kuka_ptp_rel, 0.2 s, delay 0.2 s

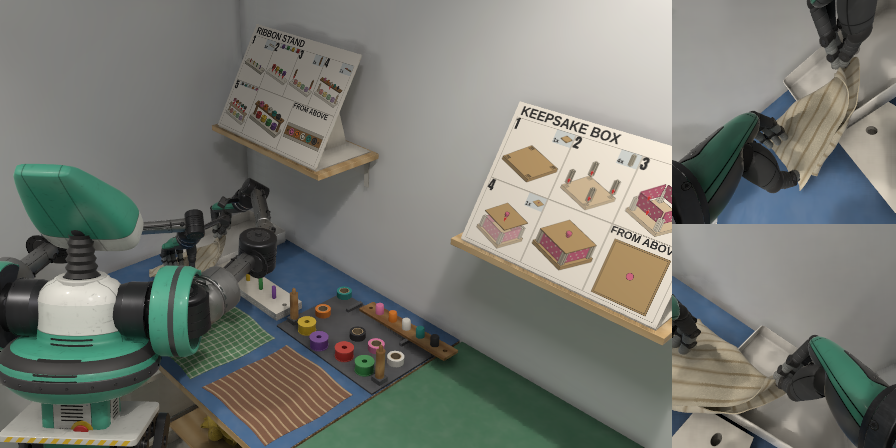R joints 106 29 -84 43 121 -61 -42, 745 -161 83, -2 20 -98, 64 75 14, 0, tips 13 42 124, 22 48 125, 4 51 125, -12 47 122, -27 49 109. L joints 109 -7 -93 67 57 -104 112, 592 -91 53, 2 1 -100, -74 -67 -2, 50, tips 15 -14 125, 21 -79 126, 4 -79 126, -12 -80 122, -28 -82 109. Torso joints 113. Base. Camera -1201 -577 1165, 88 3 -47, 4 -100 1

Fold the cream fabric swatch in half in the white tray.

R: PTP_REL {A1 -0.03, A2 -0.06, A3 0.04, A4 -0.15, A5 0.04, A6 -0.05, A7 -0.08}
L: PTP_REL {A1 -0.03, A2 -0.14, A3 -0.03, A4 -0.25, A5 -0.01, A6 0.06, A7 -0.09}
L: GRIP(50.2)
SET_base({forward 0.4, left -0.3, turn_left -0.01})
